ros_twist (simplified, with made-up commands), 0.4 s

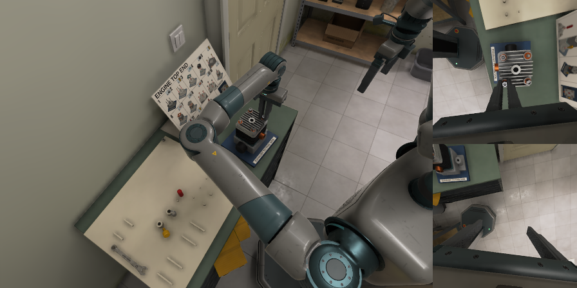R 354 -402 327, 0 0 -100, 0 -100 0, 128. L 557 -75 190, 0 0 -100, 96 30 0, 12. Base. Camera 168 412 988, 44 -27 -86, -62 -78 -6

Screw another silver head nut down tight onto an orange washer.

right_twist: {linear: {x: 0.000, y: 0.000, z: 0.000}, angular: {x: 0.00, y: 0.00, z: 0.00}}
right_gripper: {position: 0.128}
left_twist: {linear: {x: 0.000, y: 0.000, z: 0.000}, angular: {x: 0.00, y: 0.00, z: 0.16}}
left_gripper: {position: 0.022}
cmd_vel: {linear: {x: 0.000, y: 0.000}, angular: {z: 0.000}}
